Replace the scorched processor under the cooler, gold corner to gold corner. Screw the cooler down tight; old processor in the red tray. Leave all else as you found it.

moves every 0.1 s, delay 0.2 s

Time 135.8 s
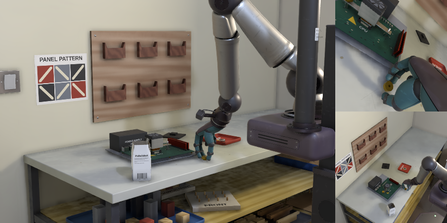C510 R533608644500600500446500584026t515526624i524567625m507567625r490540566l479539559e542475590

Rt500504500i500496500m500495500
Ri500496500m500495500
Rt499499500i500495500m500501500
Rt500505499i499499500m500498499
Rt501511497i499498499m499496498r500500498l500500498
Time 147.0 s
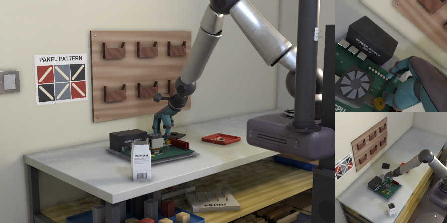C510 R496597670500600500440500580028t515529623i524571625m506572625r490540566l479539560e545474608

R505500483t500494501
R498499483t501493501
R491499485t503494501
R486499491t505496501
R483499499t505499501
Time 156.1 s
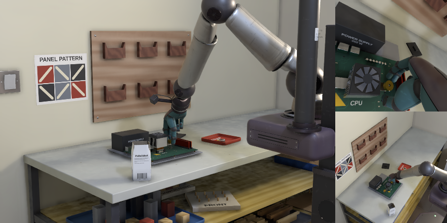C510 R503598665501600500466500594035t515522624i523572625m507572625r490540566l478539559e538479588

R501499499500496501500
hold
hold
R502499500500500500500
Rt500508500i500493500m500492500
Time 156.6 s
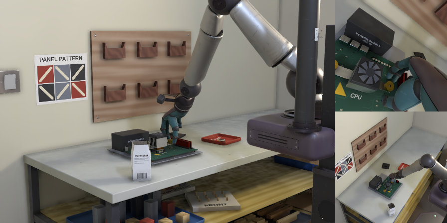C510 R502598665500600500452500587035t515522624i523572625m507572625r490540566l478539559e543474597

Rt500511500i500489500m500488500
R501500501t500511500i500489500
Rt501505498i500499499m499498498r500500499
Rt502517493i499494497m499493495r500500497l501500498
Rt504533484i498486494m499485492
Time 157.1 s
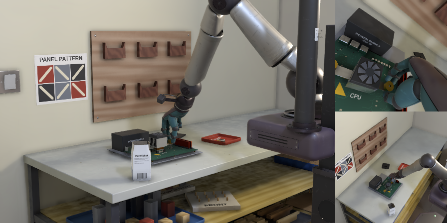C510 R502597665500600500451500587019t515530624i524564625m507565626r490540566l478539559e543474597

R501499500500502500500t505536481i497482493m499482492r500500497l501501497
R501498500500506500500t504527487i498487495m499487494r500500497
R501499500500513500500t503527488i497486495m499486494l501500498
R501499501500522500500t504531485i497484494m500484493r499500497l500500498
R501499501500530500500t506535482i497482493m500482492l500500498
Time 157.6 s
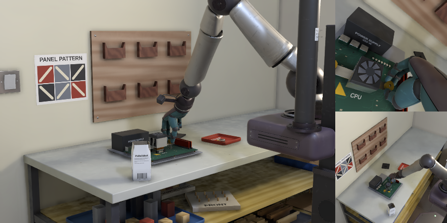C510 R502598665500600500452500588012t515535622i524562624m506562624r491540563l479540556e542475596

R502499501500535500500t507537480i497481492m499480491r500500497l500500498
R502499501500535500500r500501497l500501498
R502498501501530500500t510536481i496483493m499481491l500501498
R502498501501523500500t510535482i496484494
R503498501501514500500t510534483i496485494m504484492r500501499l500501499
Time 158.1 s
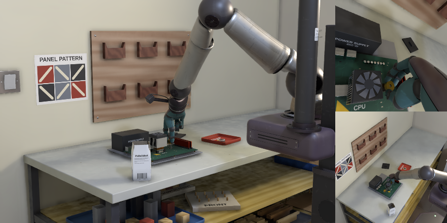C510 R502598665500600500488500599010t511535622i525560624m502561624r490540558l479540553e534487578

Rt510532484i497485494m503485493l500501499
Rt510531485i497486494m502485493r500502499
Rt509529486i497487494m500486493
Rt509527488i497488495m500487494
Rt508524491i497489496m500489495
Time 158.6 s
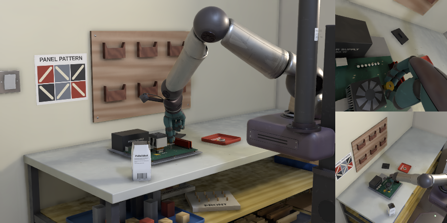C510 R502598665500600501508499600011t511534623i524560624m505562625r490542556l478542551e531494571

Rt504512497i499495499m500495498
Rt499500500i500499500m500501500
Rt500498500i500502500m500503500
Rt500496499i500504500m500504500
Rt502490500i500510500m500509500r500499502l500499501
Rt503489500i499510500m500507500r500498506l501498505
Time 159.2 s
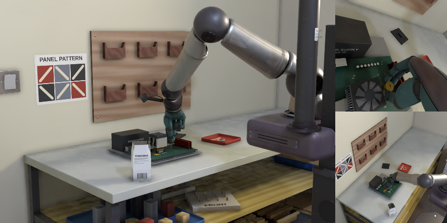C510 R502598665500600501508499600016t511532623i525562625m506563625r490543556l478542551e531494571

Rt503493501i499505500r500499505l500499503
Rt502498501r500499503l501499506
R501495499r500500502
R501488499i500500501
R500475499500498500500r500500502
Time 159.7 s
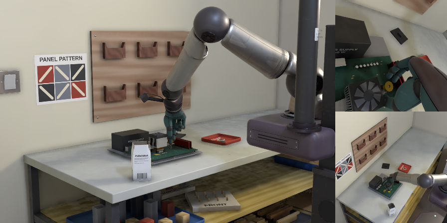C510 R502598665500600501508499600035t514521624i524571625m506571625r490541561l478540555e531494571

R498462497500495500500r500500502l500499501
R495460495500489500500
R492465491500483499500r500500502
R490476490500478499500
R488485488500475499500
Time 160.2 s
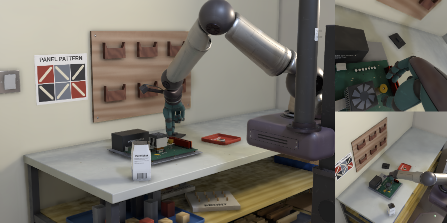C510 R501588665500600500504500600035t515522624i524571626m506572625r490541564l479539559e535488570

R487492488500474499500r500499501
R487496487500474499500
R487498487500474499500
R487498487500474499500
R488498487501474499500
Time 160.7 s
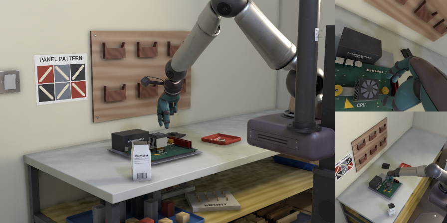C510 R496582660502600501471500596035t515522624i524571626m506572625r490540566l479539559e544476575

R487499487501474500500
R487499487501474500500
R487499487500475500500
R487499487500475499500
R487498487501474499500
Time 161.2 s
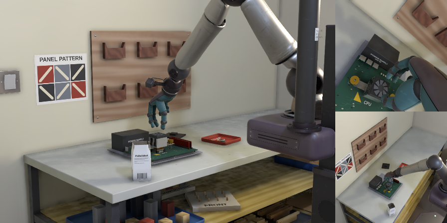C510 R491582655503600503439500580035t515522624i524571626m506572625r490540566l479539559e550468586

R488499487501474500500
R488499488501474500500
R488501488501474500500
R487502488501474500500
R488509487501475500500
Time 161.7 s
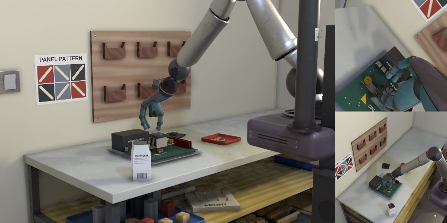C510 R485582650504600505416500554035t515522624i524571626m506572625r490540566l479539559e557464603

R489518488500476500500
R491523490500481501500
R494523494500488501500
R498517496500494501500
hold
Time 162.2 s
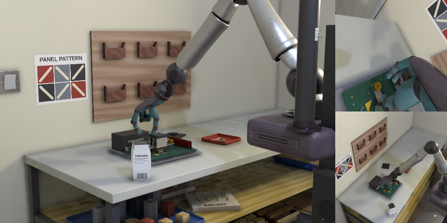C510 R480587646502600507403501523035t515522624i524571626m506572625r490540566l479539559e560467622

hold
hold
R501500500
hold
R501500500
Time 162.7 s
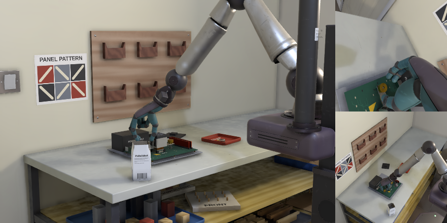C510 R479591645501600507402500517035t515522624i524571626m506572625r490540566l479539559e559470626

R501502500
R502506500
R501512499
R501515499
R501515499
R501511499
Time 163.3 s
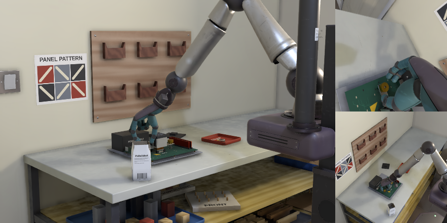C510 R479594645501600507402500517035t515522624i524571626m506572625r490540566l479539559e557471626

hold
hold
hold
Rt500502500i500496499m500499500
Rt500512500i500488499m500489500
Ri500489500
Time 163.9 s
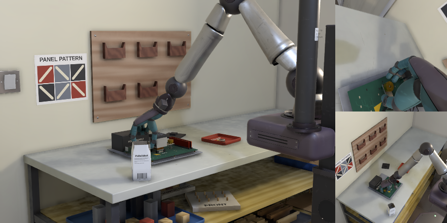C510 R479598645501600507402500517035t515522624i524571626m506572625r490540566l479539559e555473627

Rt500507500i500496500m500491500
Rt500501500i500501500m500501500
Rt501511497i499494498m500495498r500500499
Rt503527489i497485495m500487494r500500497l500501498
Rt505536482i497480492m499482491l501500497
Rt504534483r500500497l501501497
Rt504535483i497480492m499481491r500500497l501501498
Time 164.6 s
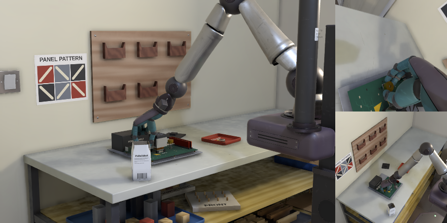C510 R479598645501600507402500517015t515532624i524562625m506562625r491540565l479539559e554473627

Rt503535482i496483493m501480490l500500498
Rt503533483i496486494r500500497l500500498
Rt502530486i496489496m500484493l500500498
Rt499523490i496492497m496487494r500500497l500501498
Rt499521492i497493498m497488495l500501498
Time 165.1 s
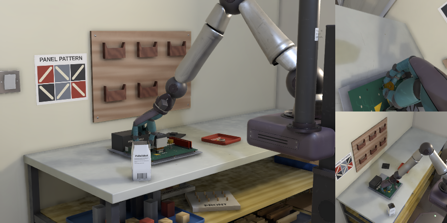C510 R479598645501600507402500517010t517534624i525557624m508562625r491540561l479540555e554473627

Rt499517494i497494498m500490496r499501498l500501498
R501499501t499515495i498495498
R501499501500503500500t499514495m500491496l500501499
R501499501500507500500m499490496r500501499
R502499501500513500500t500517494m499488495
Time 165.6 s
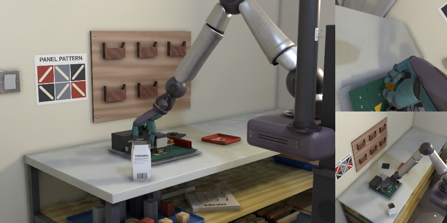C510 R479598644501600507402500517012t516533624i524558625m506563625r490541557l478541552e554473627

R501500501500518500500t501522491i498492497m499486494r500502499
R501499501500521500500t502526489i498490496m500484492
R501499502500523500500t503527489m500483492
R502499502501523500500i498491497m500482492
R502499502501523500500
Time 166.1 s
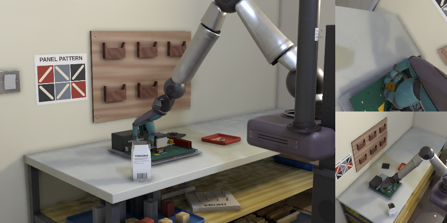C510 R479598644503600506406500533011t514534623i524557624m505563625r490542556l478542551e549472615

R502499503501524500500t506525490i498494498m499484493
R502499503501524500500t507523492i498496499m499485494
R503499503501522500500t508520493i498498499m499486494
R503499503500519500500t508517494i498499500m500487495
R503499503500514500500t507515495i499499500m500488495
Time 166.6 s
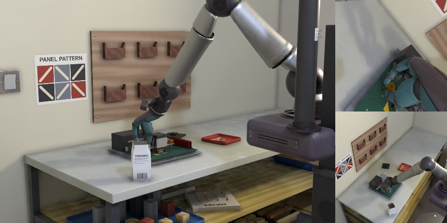C510 R478598644504600505422500563011t511534624i524555624m506564626r490543556l478542551e541476592

R503499503500509500500t507513496
Rm500489495
Rt507513496
Ri499498499m499488495
Ri499497499
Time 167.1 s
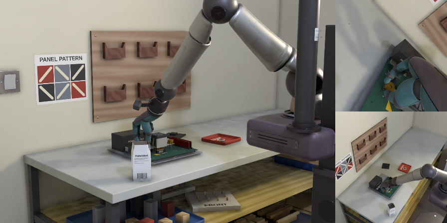C510 R478598644505600505432500573013t513533624i524558625m507564625r490543556l478542551e538481580

Rt504509498i499498499m499492497
Rt501502500i500499500m500498500
Rt500499500i500501500m501502500
Rt500497500i500504500m500504500
Rt500494500i500509500m500507500r500500501l500500501
Rt501483499i501520499m500515499r500500503l501498503
Rt502487500i499519500m500510500r500499503l501497504
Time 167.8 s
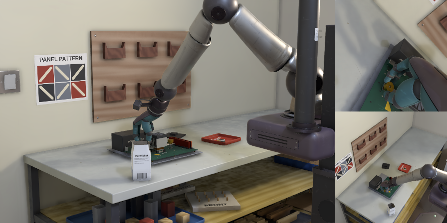C510 R478598645505600505432500574017t513531624i525559625m507565626r490543556l478542551e538482579

Ri499510500r500498507l501498505
Ri499501500m499500500l500499504
Rr500500504l500500503
R502497500i500498500r500500502l500500502
R502491500r500500502l500500502
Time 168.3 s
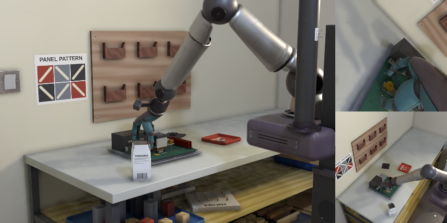C510 R479598645505600505433500574048t514516624i524579625m507578625r490540563l479539557e538482579

R502482500
R501470500
R501460500
R501454500
R502453499
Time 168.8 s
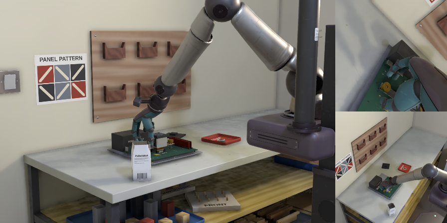C510 R479593645505600505433500574047t515516624i524577625m506578625r490541566l478539560e540479578

R502460500
R501470499
R501483500
R501491500
hold
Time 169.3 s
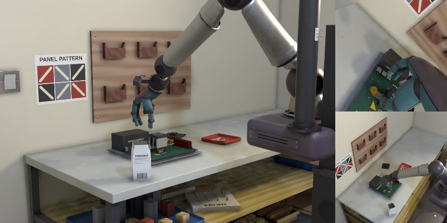C510 R479577644505600505433500574047t515516624i524577625m506578625r490541566l478539560e548472575

hold
hold
hold
hold
hold
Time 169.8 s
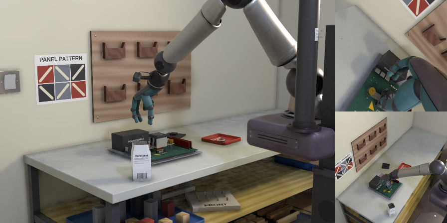C510 R479575645505600505433500574047t515516624i524577625m506578625r490541566l478539560e549471575

hold
hold
hold
hold
hold
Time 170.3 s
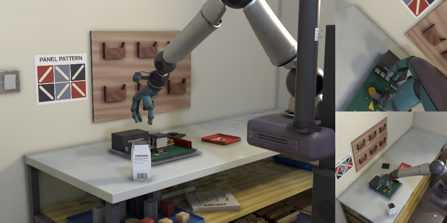C510 R479575645505600505433500574047t515516624i524577625m506578625r490541566l478539560e549471575

done
